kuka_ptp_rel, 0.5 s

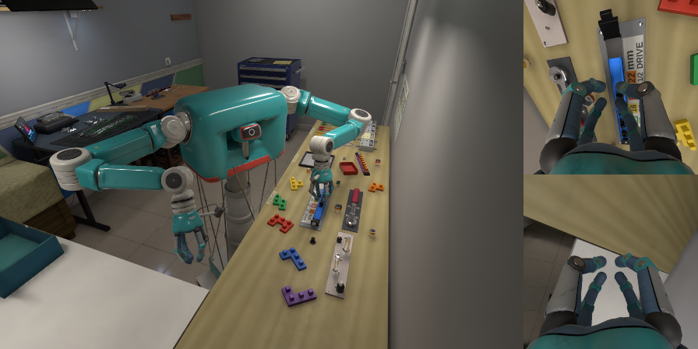R joints 35 88 -35 130 -118 77 -50, 424 -404 168, 45 -13 -88, 20 -95 24, 22, tips 0 -18 123, 17 0 123, 0 17 123, -18 0 123. L joints 63 50 -68 124 -115 86 -28, 383 155 88, 18 -6 -98, -40 -92 -2, 22, tips 0 18 123, 18 0 123, 0 -18 123, -18 0 123. Torso joints 469. Base. Camera 960 -577 745, -68 51 -52, 61 79 -2

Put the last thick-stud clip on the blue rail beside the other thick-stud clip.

R: GRIP(22.2)
L: PTP_REL {A1 5.44, A2 -8.64, A3 -3.03, A4 -9.80, A5 -2.73, A6 -3.99, A7 -15.63}
L: GRIP(22.8)
